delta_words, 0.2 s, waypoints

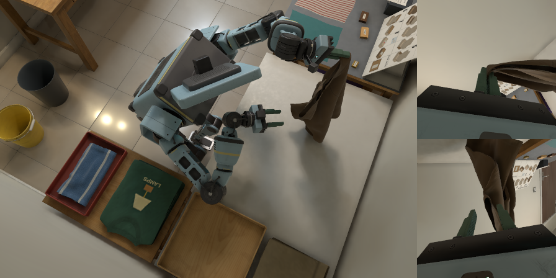R 252 1256 597, 97 21 13, -13 1 99, 46. L 428 934 673, 97 23 -3, -23 97 5, 3. Base. Camera 1543, -4 93 37, 100 4 0

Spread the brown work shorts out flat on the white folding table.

R right 22 down 1 away 11 cw 4 L up 1 tipaway 0 close 3
